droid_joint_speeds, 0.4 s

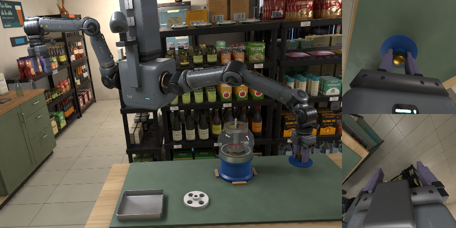R joints 167 -2 145 81 84 81 -130, 428 -345 509, 0 0 -100, 0 -100 0, 94. L joints 149 69 93 53 43 48 88, 66 874 80, -1 -1 -100, 61 79 -1, 35. Torso joints 756. Base. Camera 1256 967 716, -79 -51 -34, -52 85 -7

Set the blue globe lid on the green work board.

[0.00, 0.00, 0.00, 0.00, 0.00, 0.00, 0.00, 0.00, -0.04, 0.41, 0.15, -0.55, -0.04, 0.17, -0.33, 0.75, 0.000, 0.000, 0.000, 0.000]
